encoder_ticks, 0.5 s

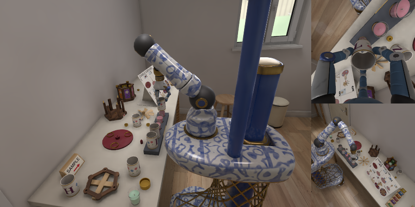R joints 4 45 -66 114 52 57 -111, 308 -336 972, 1 1 -100, 97 25 1, 53, tips 0 -33 146, 30 16 147, -30 18 146. Torso joints 595. Base. Camera 108 697 1491, 20 -87 -46, -98 -19 -8
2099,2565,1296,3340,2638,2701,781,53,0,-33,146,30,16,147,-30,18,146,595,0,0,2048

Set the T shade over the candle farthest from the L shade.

2139,2606,1359,3357,2706,2648,732,38,0,-27,144,21,11,144,-22,13,144,596,0,0,2048
